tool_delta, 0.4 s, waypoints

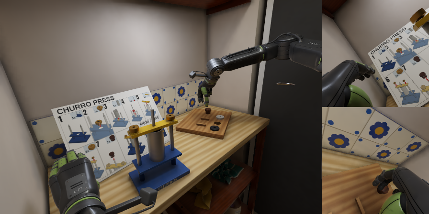R 216 267 803, 0 100 -1, -9 1 100, 70, tips 14 4 124, 23 89 125, 6 89 125, -10 40 66, -21 39 60. L -219 276 302, -45 64 63, 37 77 -52, 96, tips 15 12 123, 21 -106 124, 4 -106 125, -13 -107 122, -28 -104 102. Base. Camera 407, -3 32 95, 100 9 0

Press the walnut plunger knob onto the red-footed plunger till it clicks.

R423606536499500493499t500500500i500499500m500501500l500500500 L501500500m500500500 B500500500
